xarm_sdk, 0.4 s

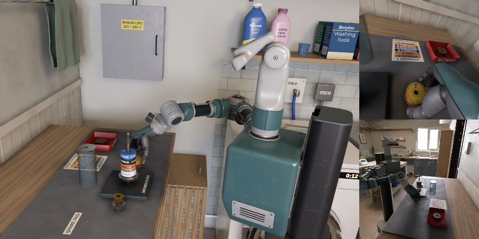R 517 -103 40, 3 32 -95, 99 -10 -1, 41, tips 15 8 125, 15 85 125, 7 44 74, -10 40 66, -21 39 60. Base. Camera -74 754 580, 41 -84 -34, -89 -45 5
arm.set_servo_cartesian([517.3, -103.1, 40.0, -179.6, -19.0, 84.0])
arm.set_gripper_position(362)
arm.move_thumb(15.0, 8.2, 124.7)
arm.move_index(14.8, 84.7, 125.5)
arm.move_middle(6.7, 43.5, 73.8)
arm.move_ring(-9.8, 40.0, 66.1)
arm.move_little(-21.1, 38.7, 59.9)
base.move(0.0, 0.0, 0.0)

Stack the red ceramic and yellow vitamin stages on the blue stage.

arm.set_servo_cartesian([516.8, -102.3, 27.4, -179.7, -19.0, 84.0])
arm.move_thumb(15.0, 8.3, 124.8)
arm.move_index(14.9, 84.8, 125.5)
arm.move_middle(6.7, 43.1, 73.5)
arm.move_ring(-9.9, 40.1, 65.6)
arm.move_little(-20.8, 38.6, 60.0)
base.move(-0.2, 0.1, 0.0)
